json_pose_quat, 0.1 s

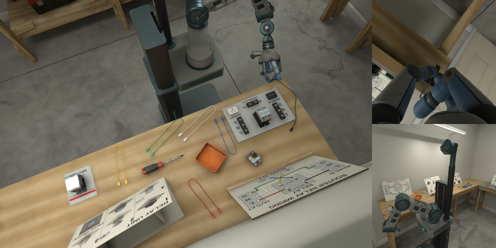R 370 -223 822, -19 -78 -60, 97 -25 2, 0, tips 0 -6 158, -24 0 99, 0 12 158, -126 0 136. Base. Camera -241 -755 1996, 8 38 -92, 92 -37 -7
{"arm": {"position": [0.370, -0.223, 0.822], "rotation": [0.282, 0.710, 0.542, -0.351], "gripper": 0.000, "thumb": [0.000, -0.006, 0.158], "index": [-0.024, 0.000, 0.099], "middle": [0.000, 0.012, 0.158], "ring": [-0.126, 0.000, 0.136]}, "base": [0.000, 0.000, 0.000]}

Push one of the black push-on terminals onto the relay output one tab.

{"arm": {"thumb": [0.000, -0.005, 0.155], "middle": [0.000, 0.008, 0.153], "ring": [-0.126, 0.000, 0.135]}}
